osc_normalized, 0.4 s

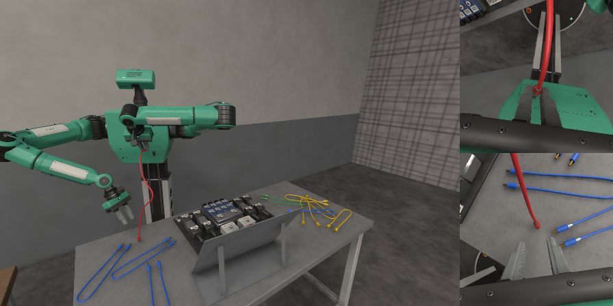R 407 2 116, 14 45 -88, 91 -41 -6, 32. L 310 80 433, -58 1 -81, -1 -100 0, 13. Base. Camera 1312 411 706, -96 7 -29, 7 100 1

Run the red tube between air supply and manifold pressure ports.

[0.056, 0.126, -0.259, 0.025, -0.007, 0.027, 0.42, 0.000, 0.000, 0.000, 0.000, 0.000, 0.000, 1.00, 0.000, 0.000, 0.000]
